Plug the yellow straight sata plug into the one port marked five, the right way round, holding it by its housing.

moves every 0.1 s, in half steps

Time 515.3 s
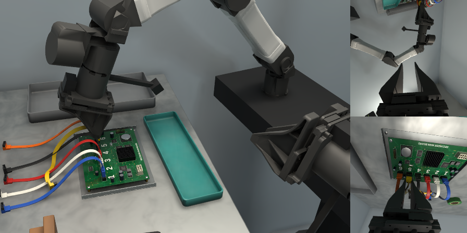C535 R465625413469595492531502405013 L538585368440485578423483438030

R498516502
R498516502
R498518502
R498522502
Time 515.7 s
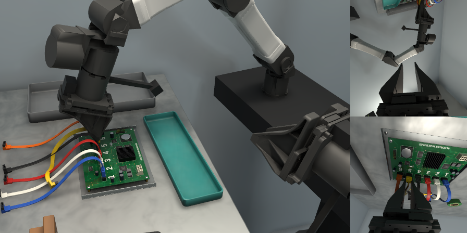C535 R465626413469595492532502405013 L538585368440485578423483438030

R498526502
R498528500
hold
hold
R498530502
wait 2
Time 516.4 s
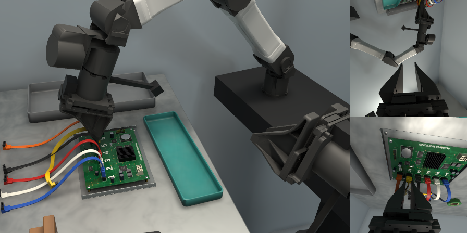C535 R465626413468594491532502405013 L538585368440485578423483438030

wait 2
R498532502
R498534502
R498536502
R498538502
R500538502
hold
R499540504
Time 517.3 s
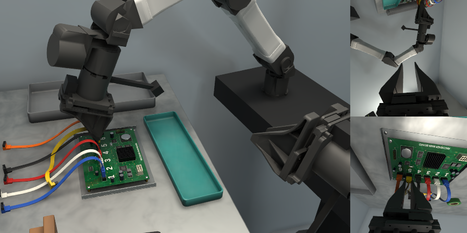C535 R465626413468594491532502405013 L538585368440485578423483438030

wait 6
R499540504
R499542504
R499544504503500495500
R499546504
R501548504
hold
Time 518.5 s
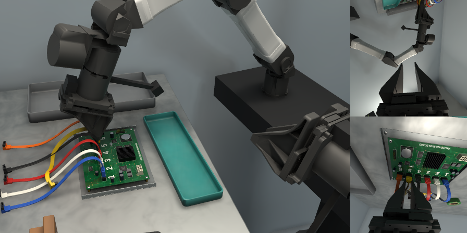C535 R465626413468594490532502405013 L538585368440485578423483438030

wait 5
R499550504
hold
R499552504
R499554504
R499556504
R501556504
hold
R499558504
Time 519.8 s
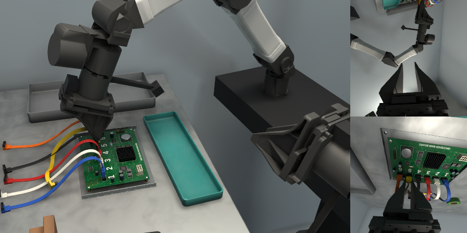C535 R465626413467594490532501405013 L538585368440485578423483438030

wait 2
R500536502503500495500
R502514500504500497500
R500496502502500498500
R498482500
R499484496502500498500
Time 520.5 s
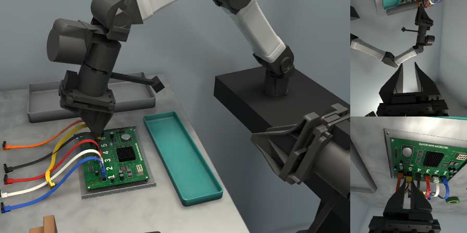C535 R465623413468594491533502406013 L538585368440485578423483438030

R496492501503502495500
R498502502
R500506498
R500506500
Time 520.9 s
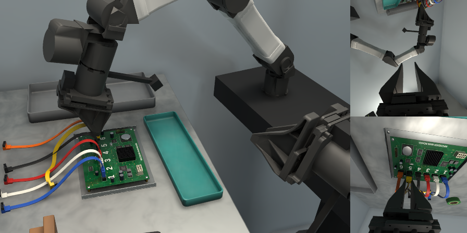C535 R465624413470595492532502405013 L538585368440485578423483438030

hold
hold
R498504502
hold
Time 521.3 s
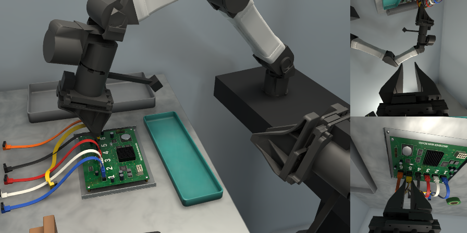C535 R465624414470595492532502405013 L538585368440485578423483438030

hold
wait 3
R502510500
R502518502498502502500
R501522504
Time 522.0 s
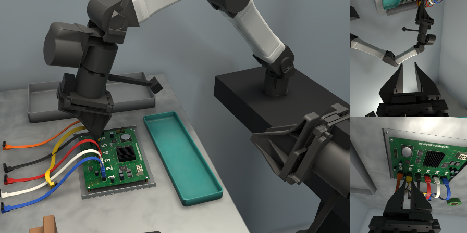C535 R465626414470595492531502405013 L538585368440485578423483438030

R504516499
R502518500
R500522502
R501524504
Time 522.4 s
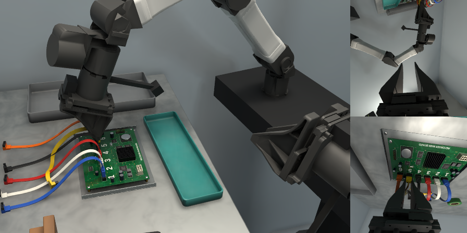C535 R465626413468594491531502405013 L538585368440485578423483438030

R502526502
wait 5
R502528500
hold
R500530502
R500532502
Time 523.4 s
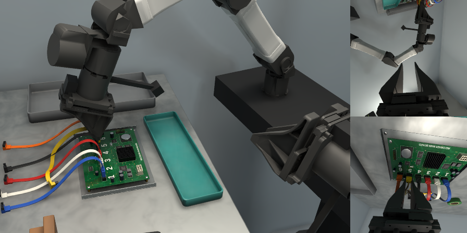C535 R465627413468594491532501405013 L538585368440485578423483438030

R502534502
R502536500
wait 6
R500538500
R500542502
R502544500
R502546500503500495500
hold
R502546500
hold
hold
hold
hold
hold
R502548502
R502550502
R502552502
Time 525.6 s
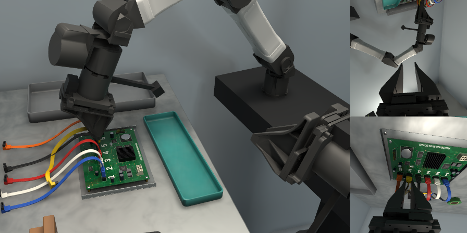C535 R465627413467594490532501405013 L538585368440485578423483438030

R502554502
R501556504
R504556499
R504558499
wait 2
R502536500503500495500
R502516502502500498500
R500498502
R500482500
R497480496502500498500
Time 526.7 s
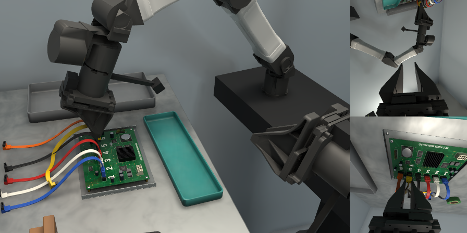C535 R465624413468594491532502405013 L538585368440485578423483438030

R495488497501500496500
R496498501
R498504500
hold
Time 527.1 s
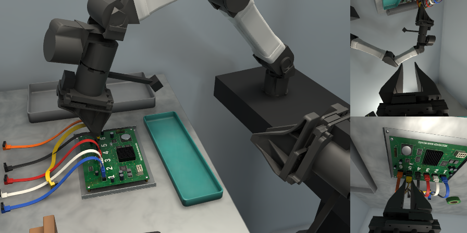C535 R465624413470595491532502405013 L538585368440485578423483438030

hold
hold
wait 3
R500510502
R501518504
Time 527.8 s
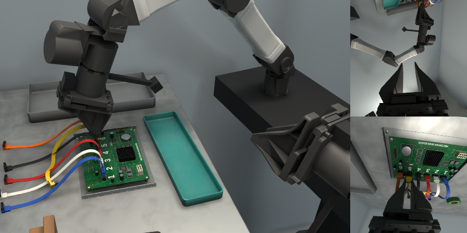C535 R465625413470595491532502405013 L538585368440485578423483438030

R501520506
R500514502
R500516502502500500500
R500520502
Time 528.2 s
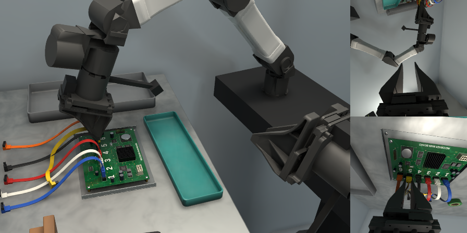C535 R465626413469595491532502405013 L538585368440485578423483438030

R499522504
R499524506
R499526504
hold
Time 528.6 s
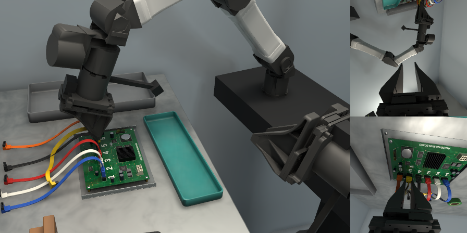C535 R465626414469595491532501405013 L538585368440485578423483438030

hold
hold
hold
hold
R502528502
R502528500
R500530502
R500532502
R500534502
R500536502
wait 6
R502538500
R502540500
R500542502
R500544500
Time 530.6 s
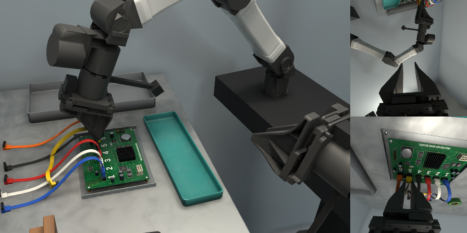C535 R465627413468594491532502405013 L538585368440485578423483438030

R504546497
hold
R500548500
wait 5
R502548500
R502550500
R502552500
R502554500
R502556500
R502558500
hold
R502558500
hold
hold
R502536500
R500514502502500498500
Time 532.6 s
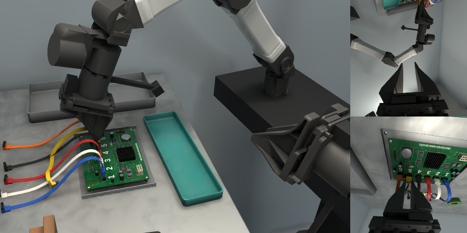C535 R465626413468594491532501405013 L538585368440485578423483438030

R502496502
R504482497
R499478494502500498500
R495488497502500498500
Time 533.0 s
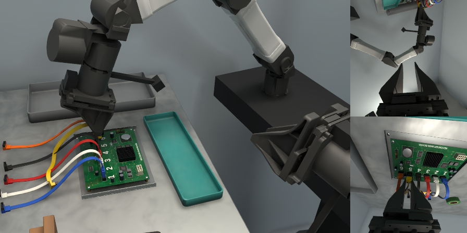C535 R466623413469595491532502405013 L538585368440485578423483438030

R498500498502500498500
R500506500
R498506498
hold
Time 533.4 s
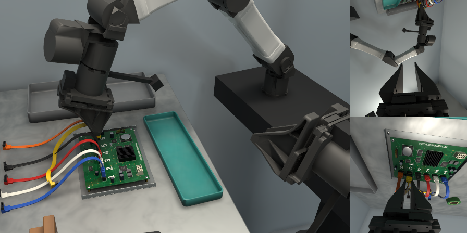C535 R465624414470595492532502405013 L538585368440485578423483438030

hold
hold
hold
hold
hold
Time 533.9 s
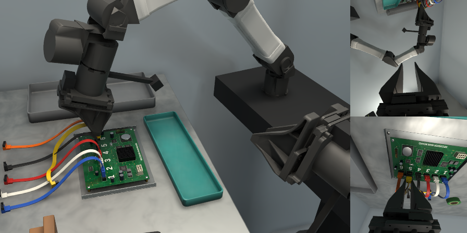C535 R465624413470595492532502405013 L538585368440485578423483438030

R499512496498500500500
R501520494
R503524493498500500500
R500518498
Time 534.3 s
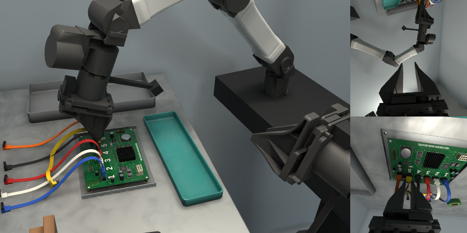C535 R465626413469595491532501405013 L538585368440485578423483438030

R502518498
R502522498
R500526500
R502526498
